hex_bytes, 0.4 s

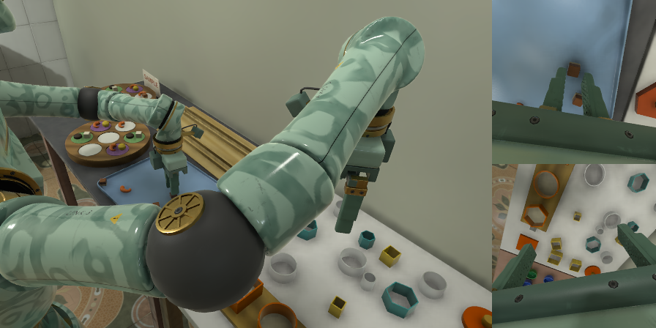R 158 339 392, 0 100 0, 13 0 99, 110. L -161 590 692, -1 100 0, 50 0 -87, 22. Base. Camera 634, 3 59 81, 100 -5 0

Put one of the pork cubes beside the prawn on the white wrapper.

80080080080080080000080380483B800800800CC7800800800
